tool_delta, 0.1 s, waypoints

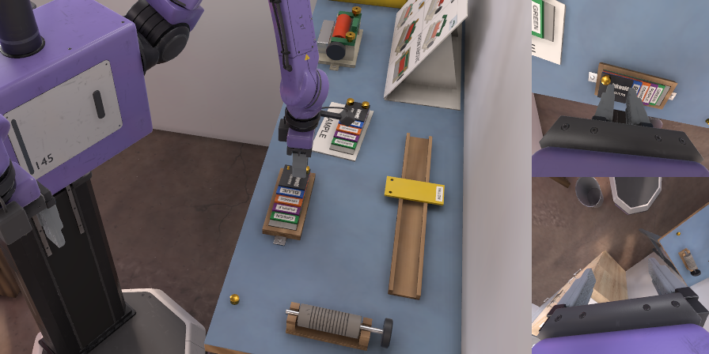R -304 626 474, 0 100 0, 67 0 74, 94. L 73 935 951, 1 100 0, -16 0 -99, 24. Base. Camera 1018, 0 71 70, 100 0 0

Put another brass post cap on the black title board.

R500500500500500500500 L497509499500500492500 B500500500
